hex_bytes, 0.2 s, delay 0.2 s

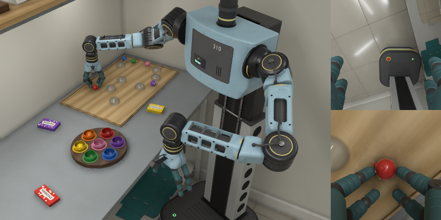R -342 1018 1600, 0 100 0, -98 0 -21, 27, tips 18 -22 131, 19 21 131, -19 17 131, -19 -17 131. L 38 916 858, 0 100 0, -64 0 77, 112, tips 19 66 131, 19 -66 131, -19 -66 131, -19 66 131. Base. Camera 1051, 1 59 80, 100 -2 0

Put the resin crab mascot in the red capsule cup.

7FF7FE785800800800EE2800800800800800800800800800800800800800800800800800800000800800800800800800800800800800800800800800800
